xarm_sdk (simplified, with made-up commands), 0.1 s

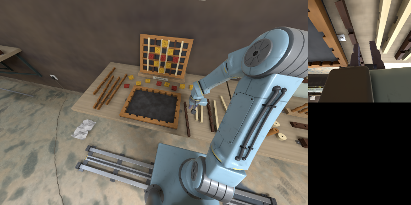R 451 50 63, 1 0 -100, 16 -99 0, 22. Base. Camera 11 202 656, 57 14 -81, 24 -97 0
arm.set_servo_cartesian([450.5, 50.1, 63.2, 179.8, -0.5, 9.5])
arm.set_gripper_position(260)
base.move(0.0, 0.0, 0.0)

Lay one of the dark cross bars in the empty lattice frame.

arm.set_servo_cartesian([444.9, 47.7, 62.2, 179.8, -0.5, 9.4])
